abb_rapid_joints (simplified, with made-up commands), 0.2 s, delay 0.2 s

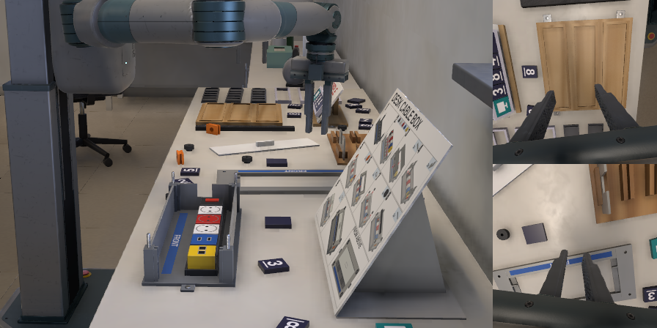R joints 96 44 -97 99 -86 87 -17, 618 -254 104, -2 0 -100, 95 -30 -2, 26. L joints 124 65 -115 130 -76 86 -23, 445 338 178, 0 0 -100, -99 -11 0, 70. Torso joints 596. Base. Camera 510 -2032 533, -3 96 -28, 100 3 0
T_ROB_R: MoveAbsJ [95.9,43.6,-96.8,99.3,-85.5,87.3,-17.1], v10, fine, tool0;
T_ROB_R: g_MoveTo 26.3;
T_ROB_L: MoveAbsJ [123.8,65.2,-115.4,129.7,-76.0,85.8,-22.9], v10, fine, tool0;
T_ROB_L: g_MoveTo 69.9;
Set_torso [596.1];
Set_base [0.0,0.0,0.0];

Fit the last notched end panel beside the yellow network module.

T_ROB_R: MoveAbsJ [93.7,30.0,-95.6,83.7,-86.3,86.7,-36.5], v400, fine, tool0;
T_ROB_L: MoveAbsJ [123.8,65.3,-115.4,129.8,-76.0,85.8,-22.9], v10, fine, tool0;
Set_base [-0.1,-0.1,0.0];
